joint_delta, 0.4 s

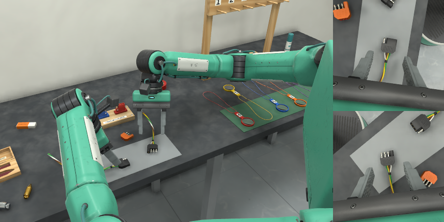R joints 54 41 -50 104 -95 95 -53, 552 -169 64, -11 37 -92, 96 29 1, 56. L joints 73 11 -71 69 -89 94 100, 627 -40 57, -28 -28 -92, -70 72 0, 56. Torso joints 560. Camera 297 539 682, 23 -78 -59, -96 -29 1

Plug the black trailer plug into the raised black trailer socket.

R469492480496466467500500 L472490482504482471501500
